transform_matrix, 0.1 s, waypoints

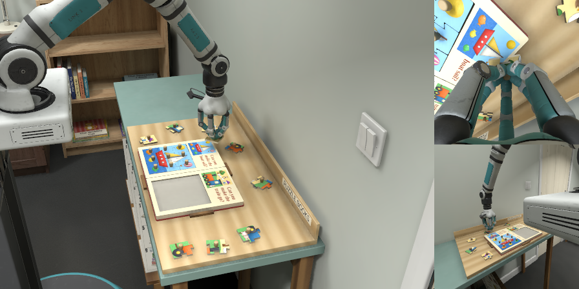R 607 139 86, 0 1 -100, 97 -23 0, 6, tips 0 -10 146, 10 -3 147, 7 9 146, -7 9 147, -10 -3 146. Base. Camera 228 -1215 911, 24 82 -53, 96 -27 1
matrix: 0.233 0.973 -0.002 0.607 0.973 -0.233 0.005 0.139 0.005 -0.003 -1.000 0.086; gripper: 0.006; thumb: 0.000 -0.010 0.146; index: 0.010 -0.003 0.147; middle: 0.007 0.009 0.146; ring: -0.007 0.009 0.147; little: -0.010 -0.003 0.146
base: 0.000 0.000 0.000

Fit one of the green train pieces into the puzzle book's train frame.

matrix: -0.136 0.991 0.000 0.589 0.991 0.136 0.002 0.112 0.002 0.001 -1.000 0.086; thumb: 0.000 0.007 0.134; index: -0.016 0.005 0.127; middle: -0.008 -0.011 0.128; ring: 0.009 -0.012 0.128; little: 0.014 0.005 0.128
